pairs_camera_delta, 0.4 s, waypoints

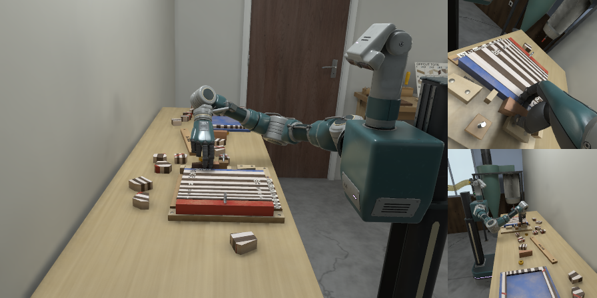R -55 45 1231, -4 95 32, 8 32 -94, 18, tips 15 31 124, 24 64 125, 6 63 125, -10 43 56, -22 42 51. Base. Camera 1316, 3 -95 -32

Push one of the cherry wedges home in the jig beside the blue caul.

position x=-1 y=+0 z=-1 grip=+2 thumb thumb_x=+0 thumb_y=-1 thumb_z=+0 index index_x=+0 index_y=+1 index_z=+0 middle middle_x=+0 middle_y=+1 middle_z=+0 ring ring_x=+0 ring_y=+0 ring_z=+0 little little_x=+0 little_y=+0 little_z=+0 | base forward=+0 left=+0 turn_left=+0.0
